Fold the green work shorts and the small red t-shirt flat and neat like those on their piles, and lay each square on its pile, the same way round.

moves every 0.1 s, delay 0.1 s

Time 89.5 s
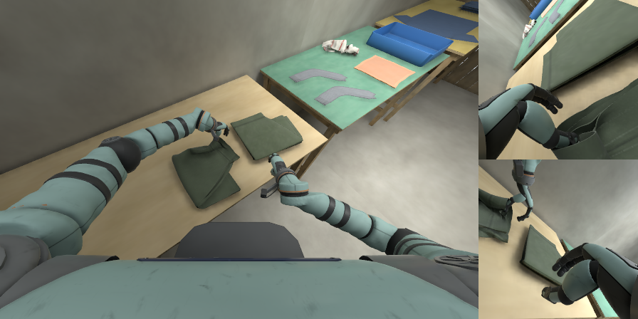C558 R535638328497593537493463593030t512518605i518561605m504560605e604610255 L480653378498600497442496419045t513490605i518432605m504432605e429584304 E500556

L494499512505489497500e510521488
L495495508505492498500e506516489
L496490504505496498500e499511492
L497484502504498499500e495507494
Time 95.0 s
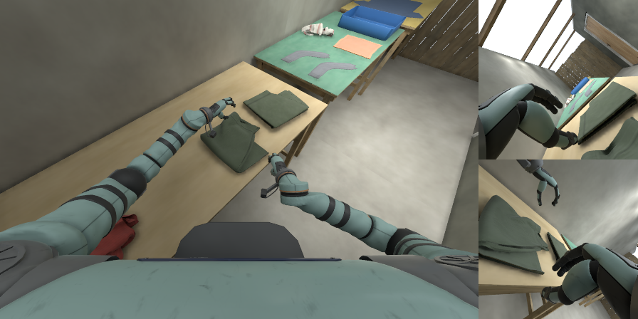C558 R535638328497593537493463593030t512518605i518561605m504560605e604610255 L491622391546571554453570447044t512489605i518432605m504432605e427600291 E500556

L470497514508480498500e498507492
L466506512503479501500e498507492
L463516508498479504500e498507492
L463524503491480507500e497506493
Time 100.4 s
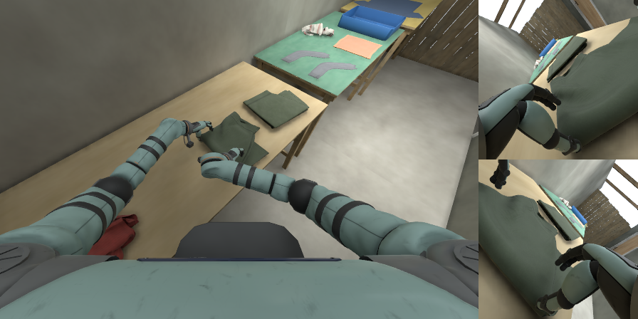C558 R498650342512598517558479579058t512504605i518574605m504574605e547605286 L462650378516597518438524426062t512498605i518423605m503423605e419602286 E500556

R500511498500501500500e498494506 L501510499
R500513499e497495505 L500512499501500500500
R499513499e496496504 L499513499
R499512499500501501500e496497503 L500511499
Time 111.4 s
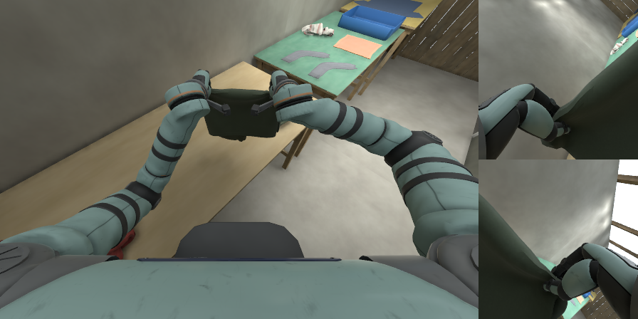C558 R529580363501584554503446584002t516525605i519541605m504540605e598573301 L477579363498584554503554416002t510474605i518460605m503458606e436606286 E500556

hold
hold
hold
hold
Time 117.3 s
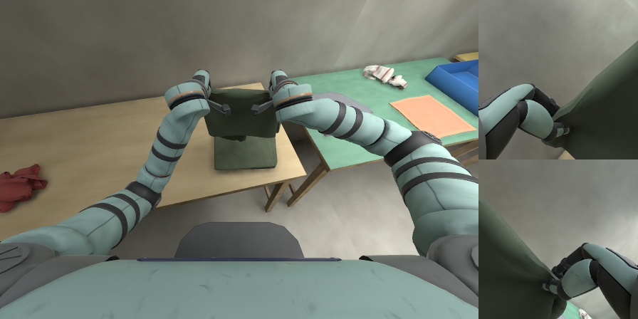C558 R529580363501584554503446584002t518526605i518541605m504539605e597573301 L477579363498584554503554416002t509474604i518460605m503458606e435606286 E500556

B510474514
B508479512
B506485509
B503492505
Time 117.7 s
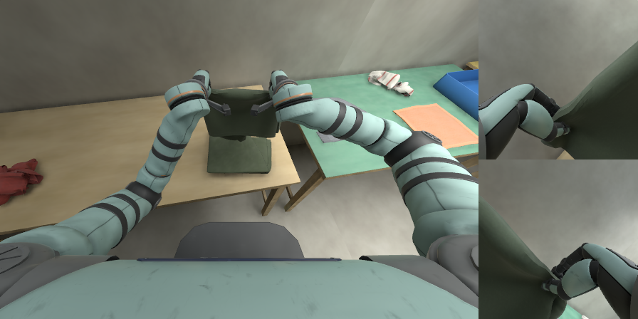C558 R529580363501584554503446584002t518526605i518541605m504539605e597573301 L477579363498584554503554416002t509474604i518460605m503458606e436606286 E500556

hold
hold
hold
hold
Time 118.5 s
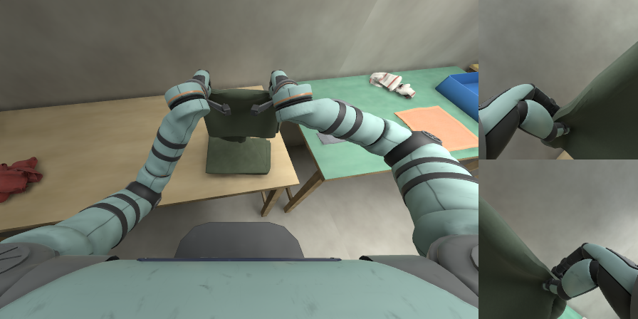C558 R529580363501584554503446584002t518526605i518541605m504539605e598573301 L477579363498584554503554416002t509474604i518460605m503458606e436606286 E500556

hold
hold
hold
hold
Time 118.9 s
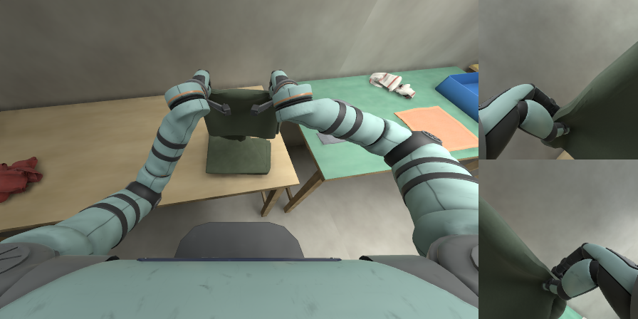C558 R529580363501584554503446584002t518526605i518541605m504539605e598573301 L477579363498584554503554416002t509474604i518460605m503458606e436606286 E500556

hold
hold
hold
hold
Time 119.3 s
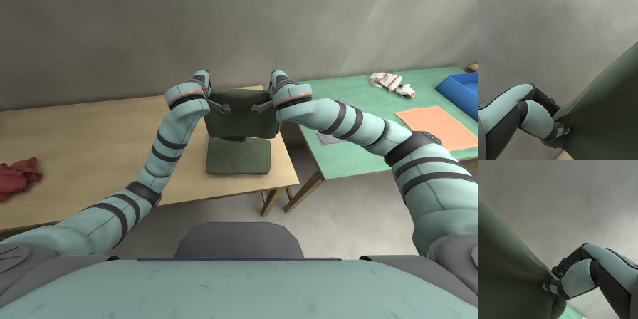C558 R529580363501584554503446584002t518526605i518541605m504539605e598573301 L477579363498584554503554416002t509474604i518460605m503458606e436606286 E500556

hold
hold
hold
hold
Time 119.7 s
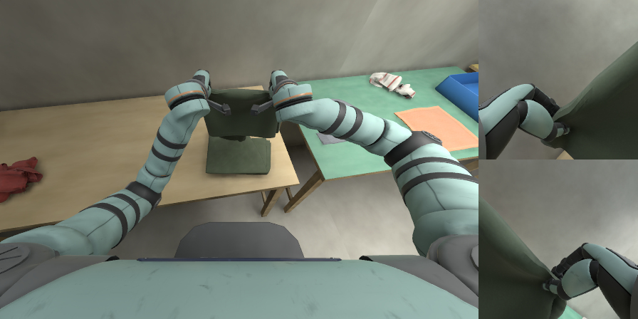C558 R529580363501584554503446584002t518526605i518541605m504539605e598573301 L477579363498584554503554416002t509474604i518460605m503458606e436606286 E500556

hold
hold
hold
hold
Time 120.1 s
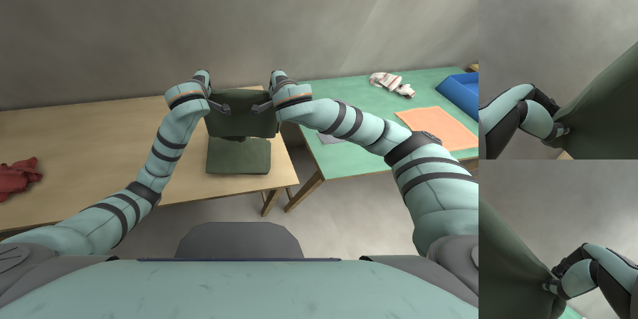C558 R529580363501584554503446584002t518526605i518541605m504539605e598573301 L477579363498584554503554416002t509474604i518460605m503458606e436606286 E500556

hold
hold
hold
hold
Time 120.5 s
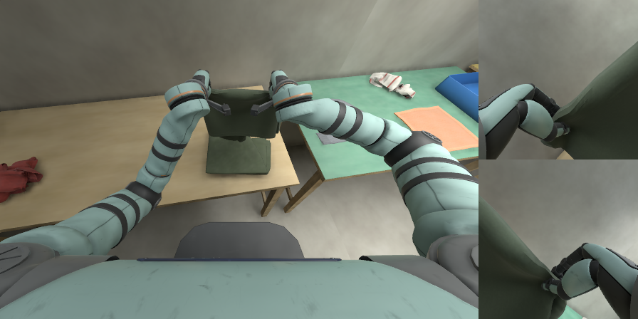C558 R529580363501584554503446584002t518526605i518541605m504539605e598573301 L477579363498584554503554416002t509474604i518460605m503458606e436606286 E500556

hold
hold
hold
hold
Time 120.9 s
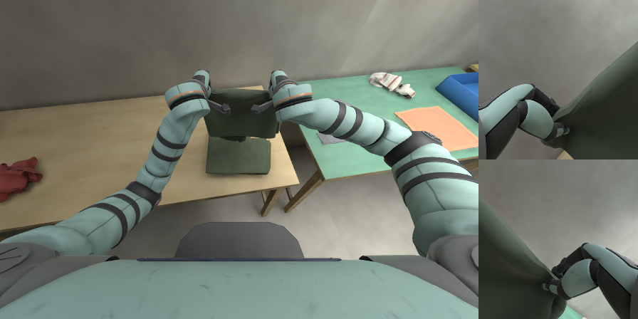C558 R529580363501584554503446584002t518526605i518541605m504539605e598573301 L477579363498584554503554416002t509474604i518460605m503458606e436606286 E500556

hold
hold
hold
hold
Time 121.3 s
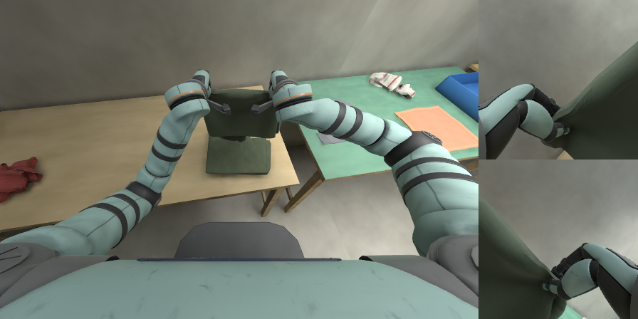C558 R529580363501584554503446584002t518526605i518541605m504539605e598573301 L477579363498584554503554416002t509474604i518460605m503458606e436606286 E500556

hold
hold
hold
hold
R499500504501500500500 L499499504501500500500
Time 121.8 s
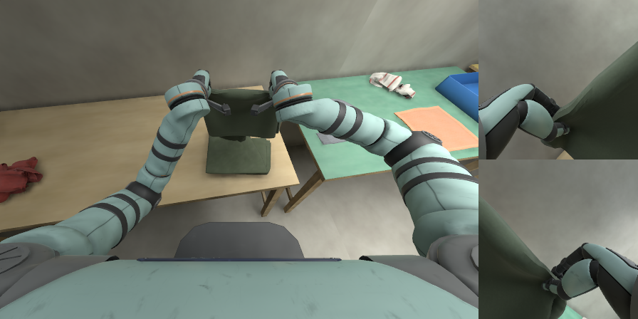C558 R529580363501584554503446584002t518526605i518541605m504539605e598573301 L477579363498584554503554416002t509474604i518460605m503458606e436606286 E500556

R498500511502500500500 L498499511502500500500
R497500518503500500500 L496500517503500500500
R497500522504499499500 L496500522504500500500
R497500525504499499500 L496500525504500500500
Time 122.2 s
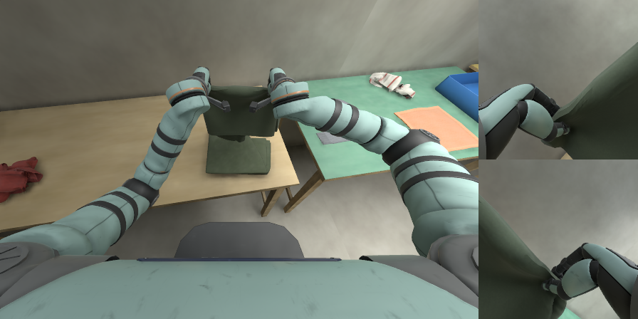C558 R528580368501583556503444583002t518526605i518541605m504539605e596573302 L477579368498583556503556417002t509474604i518461605m503458606e434605288 E500556

R497500527505500500500t500538480e493492507 L497500526505500500500
R496499527505500500500 L497500527505499500500e490487511
R497499527505499500500 L496500527505499500500i496523486
R497500527505499500500 L496500527505500500500
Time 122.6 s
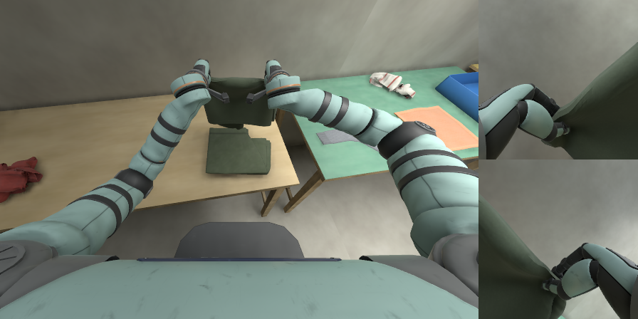C558 R526580380502579561502439579002t518526605i518541605m504539605e593570305 L475579380497579561504561421002t509474604i518461605m503458606e431600293 E500556

R497500527505499500500 L498501527505500500500
R498501528505499500500 L498502528505500500500
R499503529505500500500e486494507 L498503529505500500500
R499505531505500499500e484494508 L498506531505500501500
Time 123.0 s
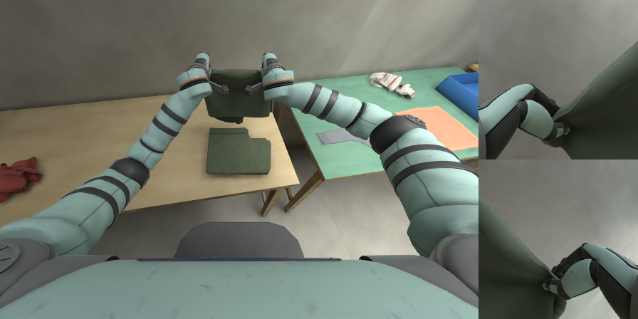C558 R525580394501575567502433575002t518526605i518542605m504539605e588568308 L474580393497575567504567426002t509474604i518460605m503458606e430594297 E500556

R499509531505500499500e481497507 L499510531505501501500
R500513528505500500500 L500513527505501500500
R500513522505500500500 L500514520505500500500
R501516509504500500500 L500517507505500500500
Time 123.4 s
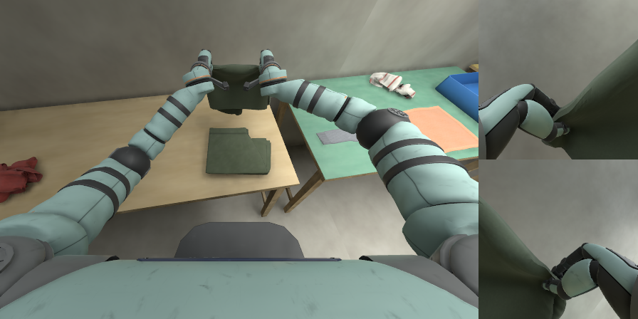C558 R525584408501570572501428570002t518526605i519542605m504539605e580567310 L474584407496570572503572430002t509474604i518460605m503458607e433589301 E500556

R501519497504500500500 L501519496504500500500
R500523488504500500500 L501523488503500500500
R500526483503500500500 L500526483503500500500e494518486
R501527483e505516492 L500527482
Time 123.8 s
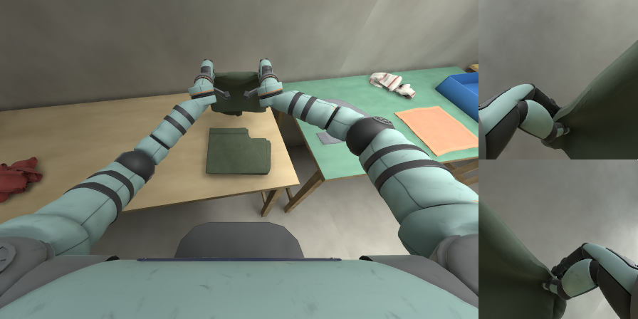C558 R525593408501566575501425566002t518526605i519542605m504539605e578573309 L474593408496566575504575434002t509474604i518460605m503458607e434593299 E500556

R500527483501500500500e504514492 L499527483
R500526483 L500526484
R500525483 L500525483
R501523483 L500523482
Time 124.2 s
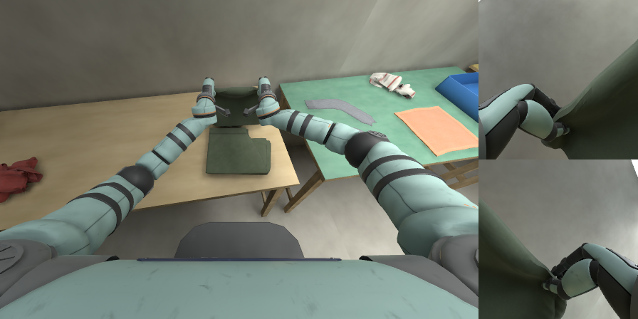C558 R525605401501565576501424564002t518526605i519542605m504539605e580581305 L474605401496564576504576436002t509474604i518460605m503458607e432600292 E500556

R501521481 L500521480
R500519478 L500519477
R501517475e509512489 L500516475
R501513473e511510489 L500512473
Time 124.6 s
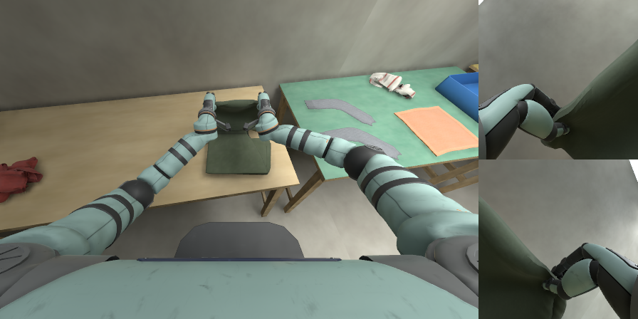C558 R525615393501564576502424564002t518526605i519542605m504539605e582588300 L474615392496564576504576436002t509474604i518460605m503458607e431607284 E500556

R501510472 L500510472
R501507471 L500508471e491511480
R501507471 L500507471
R500509472 L500509472
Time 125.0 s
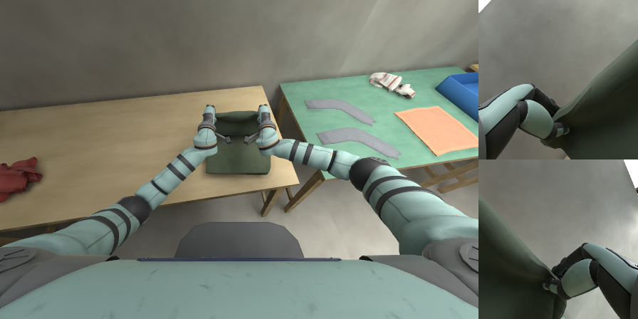C558 R525619381501564576502424564002t518526605i519542605m504539605e587593295 L474619380496565576504576436002t509474604i518460605m503458607e428613275 E500556

R500511473499500500500 L500511473499500500500
R501514474e506509488 L500514474
R501516475499500500500 L500516475499500500500
R500517476498500500500 L500517476498500500500
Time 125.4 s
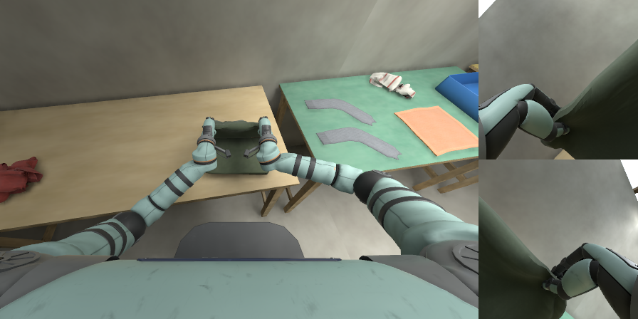C558 R525624369501565576502424565002t518526605i519542605m504539605e591598288 L474624368496565576504576435002t509474604i518460605m503458607e426617265 E500556

R500518476 L500518476
R500518476499500499500 L500518476499500500500e495504482
R500518477498500499500 L501518477498500500500
R501518479498500500500e502507489 L500517479498500500500
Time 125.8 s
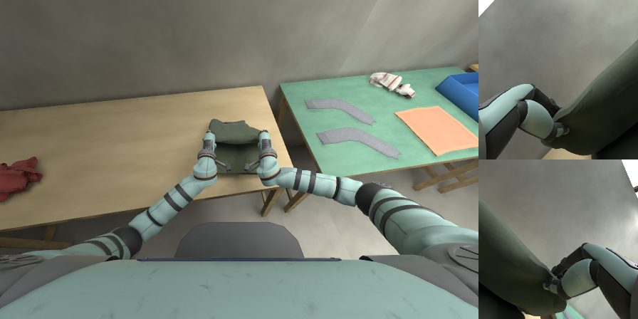C558 R526632358501567574501426567002t518526605i519542605m504539605e592603282 L474632357496567574504574433002t509474604i518460605m503458607e425620256 E500556

R501517481e501506490 L500516481
R500513485499500500500e500506491 L500513484499500500500
R500510488e500505494 L500510488
L500506494499501500500
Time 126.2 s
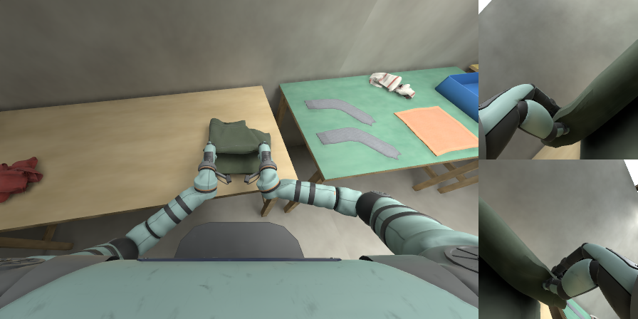C558 R526640351501569572501428569002t518526605i519542605m504539605e592606277 L475639350496569572504573431002t509474604i518460605m503458607e424621250 E500556

L500502498
R500500499
hold
hold
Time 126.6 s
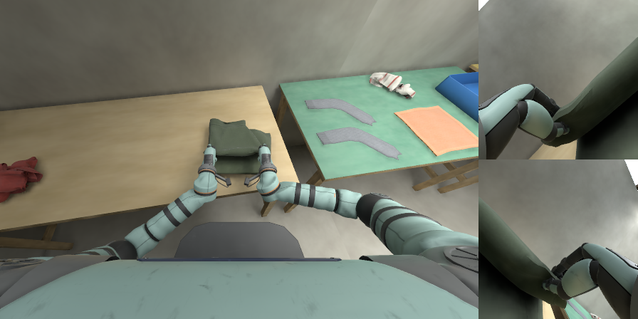C558 R526641349501569572501428569002t518526605i519542605m504539605e593607276 L475641348496570572503572431002t509474604i518460605m503458607e424621248 E500556

hold
L500500498
R500502497499500500500 L500502496
R501505493 L500504493
R501508489 L500507490
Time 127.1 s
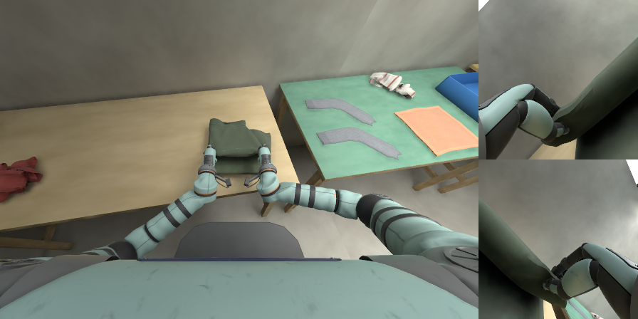C558 R526641348500570572501428570002t518526605i519542605m504539605e593607276 L475641347496570572503572431002t509474604i518460605m503458607e423621248 E500556

R500510487 L500510487499500500500
R500511487499501500500 L500512486
R500513487 L500513486499500499500
R500513487 L500513487
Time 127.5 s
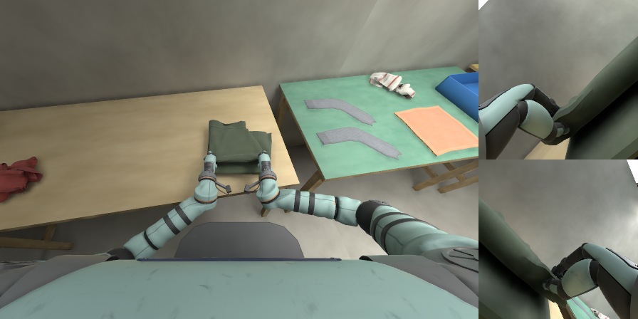C558 R526646343501571571502429570002t518526605i519542605m504539605e592609272 L475646342496570571503571430002t509474604i518460605m503458606e423622244 E500556

R500513488 L500512488
R500511491 L500510491
R501508494 L500508494
R501505496 L500505496
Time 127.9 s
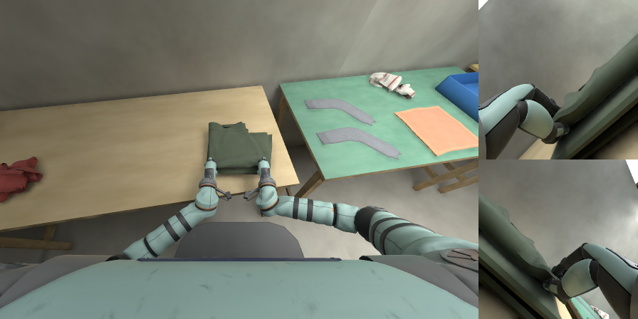C558 R526651339501570571502429570002t518526605i519542605m504540605e592611269 L475650338497570571504571430002t509474605i518460605m503458606e424622241 E500556

Rm501488493 Li496524485
Ri495474484
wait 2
R500502498 L500502497
R500501496e502498501 L500501495
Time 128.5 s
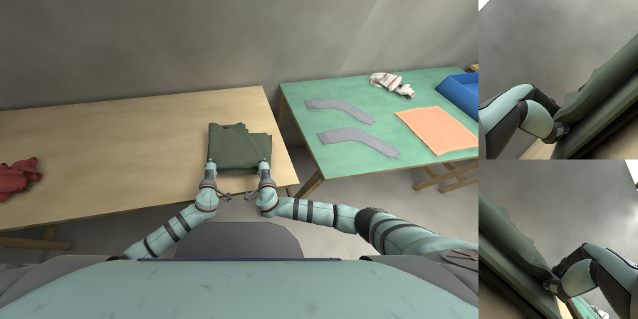C558 R526651338501570571502429570002t518527605i518542606m503540605e592612269 L475651337497570571504571430002t510473605i518459605m503458606e424622240 E500556

R500500494 L499500494
R500499494 L499500494
R500499494 L499499493
R500499494 L499499493
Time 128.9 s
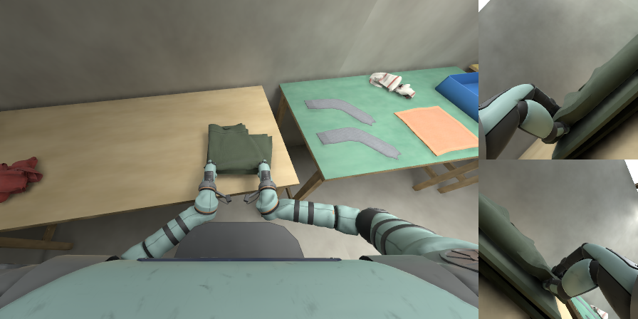C558 R526651336501570571502429570002t518526605i518542605m503540605e592612268 L475650335497570571504571430002t510474605i518460605m503458606e423622238 E500556

R500499496
hold
L500500499
hold
Rt500537482i495474485m501489493 L500501499t508462481
Rt498528488i497484491m501497496 Lt506472488i498514492m501507494
R500500499t496508497i499505500m500512500 L500500499t504493498i500495500m500491500
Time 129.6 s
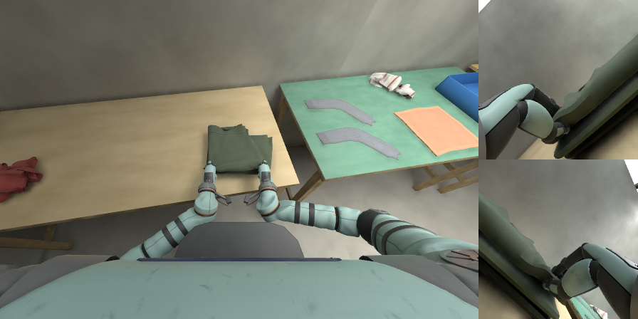C558 R526650335501570571502429570002t518526605i518542605m503540605e593612267 L475650334497571571504571430002t510474605i518460605m503458606e423622237 E500556

Rt495492500i500517501m500519501 L500499499t503508500i500481500m500480501
R501499499t495489500i499519500m500515500 L500499499t503511500i500481500m499483499
Rt497487500i499517498m500513500 L500499499t502513500i499482499m500487498
R500499499t499494500i499508499m500506500 L500499499t501507500i500492500m500496499
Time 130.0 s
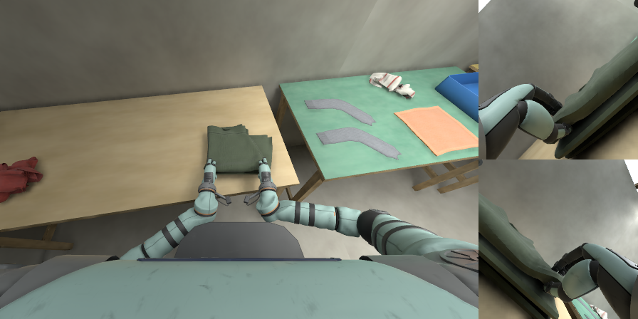C558 R526650335501571571502429571021t514522605i518556606m504556606e593612267 L475650334497571571504571429022t512478604i518445605m504442607e423622237 E500556

R500499499t500499500i500501500 L500500499t500505500i500498500e498499502
R500499498 L500500498t500504500i500502500m500501500e498499502
R500500493 L500500494t500504500
R501500488 L500500488t500504501i500501500
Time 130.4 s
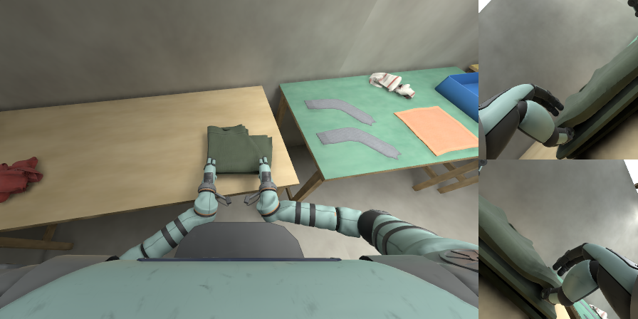C558 R526649334501571571502429571033t513516605i518563606m504562605e593612267 L475649333497571571504571429032t513482604i518437605m504438605e422622237 E500556

R501498484 L501499484
R500497482 L501497482t500500501
R500494483499500500500 L500493483499500500500t500498500
R500489485497500500500e507498496 L500489485497500500500t500497500
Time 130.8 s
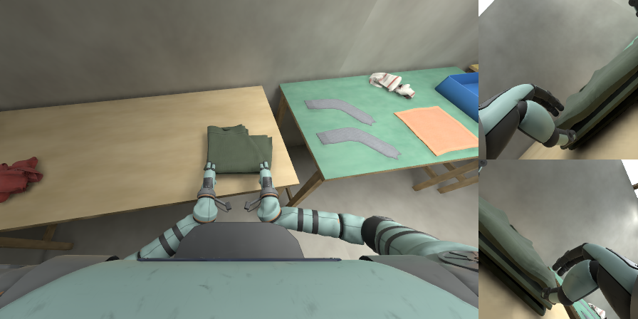C558 R526649328501571571502429571033t513517605i518562606m504562605e595613263 L475649327497571571504571429035t513486605i518438605m504438605e421622232 E500556

R500483490496500500500 L500483490496500500500
R500478495495500500500 L500478495495500500500
R500477499494500500500 L500477498494500500500e499500500
R500477501494500500500 L500477501495500500500e501501504
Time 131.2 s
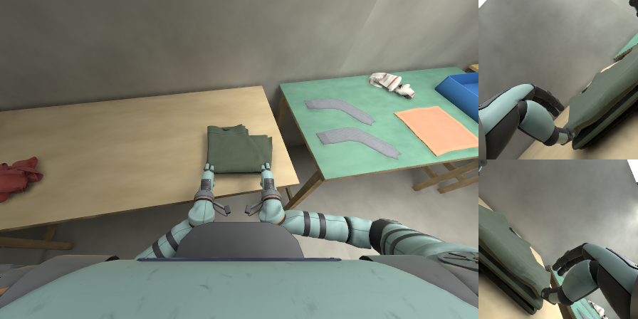C558 R526641323501575566502434575032t513517605i518562606m504562605e598612261 L475641322497575566504566425032t513483605i518438605m504438605e420621227 E500556

R500478502495500500500 L500479502495500500500e504502505
R500480503496500500500 L500481502495500500500e505502505
R500484503496500500500 L500484503496499500500e505502505
R500489502497500500500 L500488503497499500500
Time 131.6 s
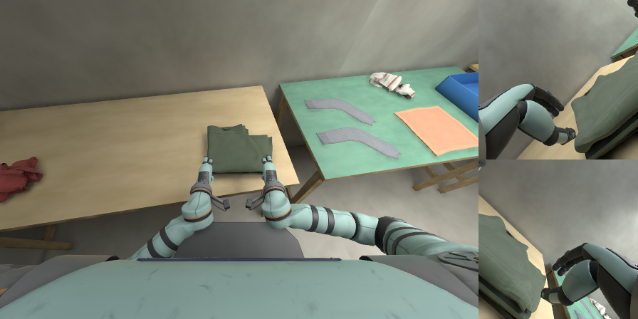C558 R526631323501580560502440580032t513517605i518562606m504562605e599610263 L475632322497580559504559420032t513483605i518438605m504438605e421622229 E500556

R500495501 L500494502
R500499500 L499498500
hold
hold
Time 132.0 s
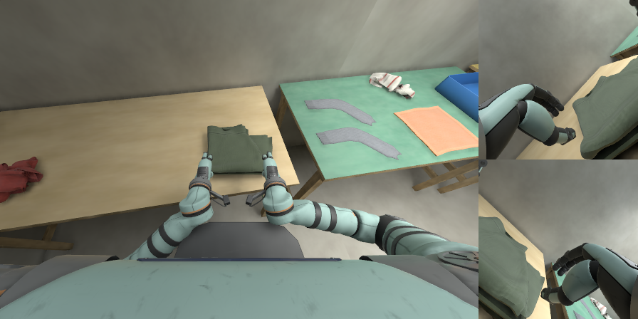C558 R526628324501582557502443582032t513517605i518562606m504562605e599610263 L475628323497582557504557418032t513483605i518438605m504438605e423622230 E500556

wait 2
L500501500
R499501501 L500502500
hold
R500500500
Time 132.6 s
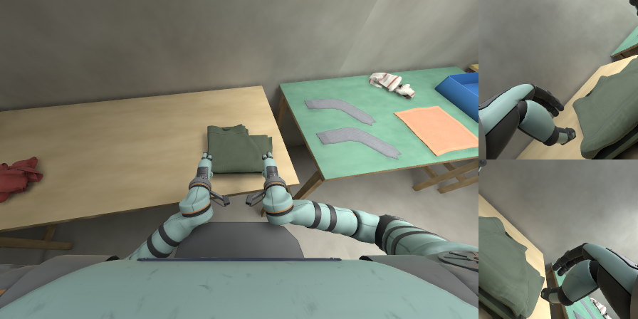C558 R526629324501582557502443582032t513517605i518562606m504562605e599610263 L475628323497582557504557418032t513483605i518438605m504438605e423622230 E500556

hold
hold
B500501500
B499505501
B499510501
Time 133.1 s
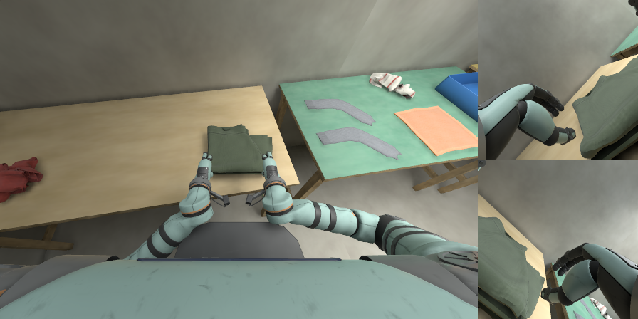C558 R526628324501582557502443582032t513517605i518562606m504562605e598610263 L475629323497582557504557418032t513483605i518438605m504438605e423622230 E500556

B499515501
B498520502
B497525503
B497530503
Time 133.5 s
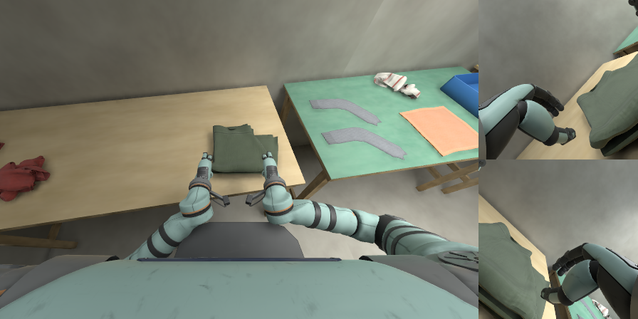C558 R526629324501582557502443582032t513517605i518562606m504562605e600610263 L475629323497582557504557418032t513483605i518438605m504438605e424622230 E500556

L499500499 B497535504
B496539504
B495543505
B495547505
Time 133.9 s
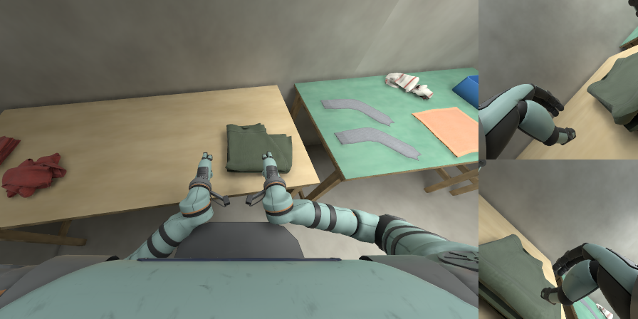C558 R526629324501582557502443582032t513517605i518562606m504562605e601610263 L475629323497582557504557418032t513483605i518438605m504438605e425622230 E500556

B495551505
B494555506
B494558507
B494561507
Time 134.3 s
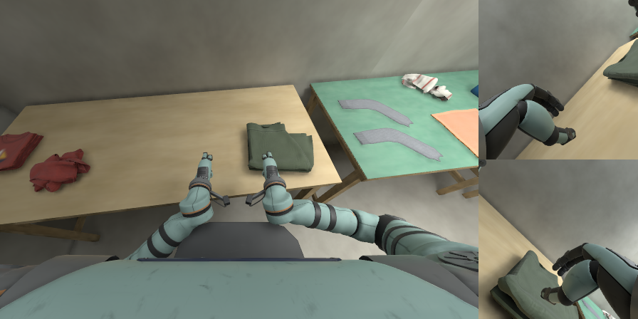C558 R526629324501582557502443582032t513517605i518562606m504562605e602610263 L475629323497582557504557418032t513483605i518438605m504438605e426622231 E500556

B493563507
B493566507
B493567507
B493569507
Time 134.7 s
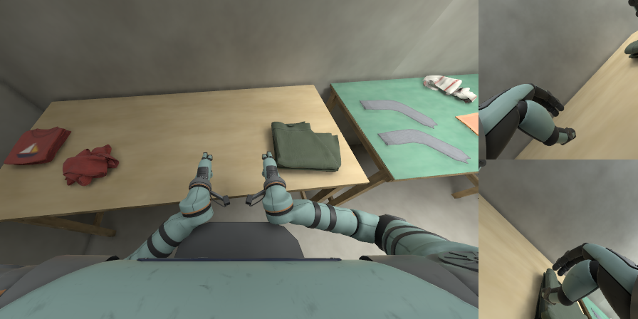C558 R526628324501582557502443582032t513517605i518562606m504562605e602610264 L475628323497582557504557418032t513483605i518438605m504438605e426622231 E500556

B492571508
B492572508
B493572508
B493572507
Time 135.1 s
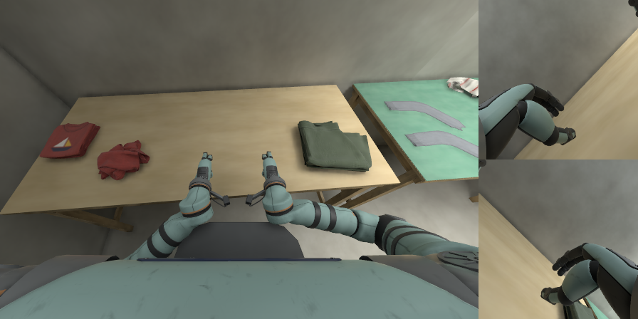C558 R526628324501582557502443582032t513517605i518562606m504562605e603610264 L475629323497582557504557418032t513483605i518438605m504438605e427622231 E500556

B492571507
B492571508
B493570508
B493568507
